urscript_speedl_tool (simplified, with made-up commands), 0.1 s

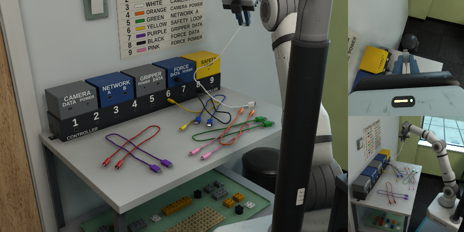R 244 270 1385, 28 83 48, 86 0 -51, 17. Camera 574, -1 42 91, 100 2 0

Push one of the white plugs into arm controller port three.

speedl(in_tool([0.014, -0.001, -0.024, 0.00, 0.00, 0.00]), a=5)
rq_move(255)
